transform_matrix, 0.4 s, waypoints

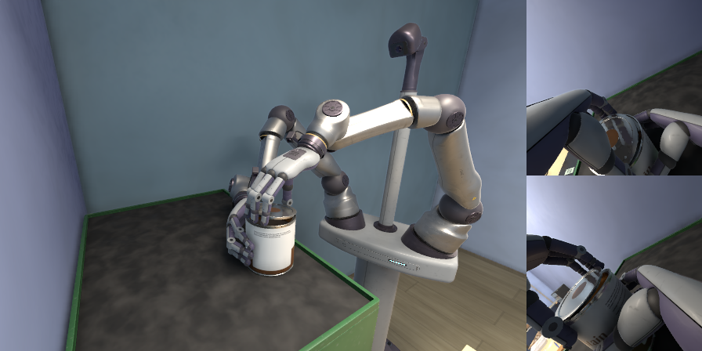R 608 -138 56, 11 97 -23, 99 -11 0, 101, tips 16 -7 137, 28 111 138, 5 110 139, -17 110 135. L 604 -135 121, 20 -12 -97, -97 12 -21, 96, tips 17 6 137, 28 -106 138, 5 -108 138, -16 -103 134. Camera 993 139 343, -76 -58 -29, -61 80 1
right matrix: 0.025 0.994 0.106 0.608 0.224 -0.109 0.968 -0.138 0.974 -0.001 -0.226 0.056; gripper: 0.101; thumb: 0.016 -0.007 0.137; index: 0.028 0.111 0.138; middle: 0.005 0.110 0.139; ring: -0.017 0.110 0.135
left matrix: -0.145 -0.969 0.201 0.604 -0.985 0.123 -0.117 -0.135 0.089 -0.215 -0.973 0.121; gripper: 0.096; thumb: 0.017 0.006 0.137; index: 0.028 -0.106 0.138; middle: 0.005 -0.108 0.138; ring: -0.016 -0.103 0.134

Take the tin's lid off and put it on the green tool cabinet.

right matrix: 0.024 0.994 0.106 0.607 0.229 -0.109 0.967 -0.137 0.973 0.001 -0.230 0.054; gripper: 0.086; thumb: 0.013 0.021 0.140; index: 0.029 0.093 0.141; middle: 0.005 0.099 0.139; ring: -0.018 0.107 0.135
left matrix: -0.138 -0.962 0.237 0.601 -0.986 0.112 -0.121 -0.133 0.090 -0.251 -0.964 0.128; gripper: 0.081; thumb: 0.017 -0.023 0.140; index: 0.027 -0.087 0.139; middle: 0.005 -0.095 0.138; ring: -0.016 -0.098 0.135
